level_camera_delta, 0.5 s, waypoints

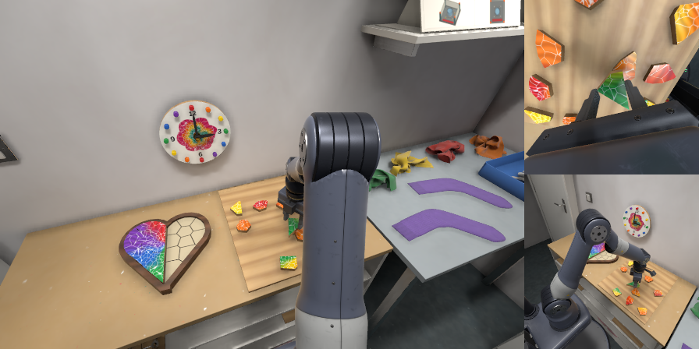R 107 632 530, 0 100 0, 76 0 -65, 48. Base. Camera 710, 0 63 78, 100 0 0

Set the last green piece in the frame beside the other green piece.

R308500435499482500490 B500500500
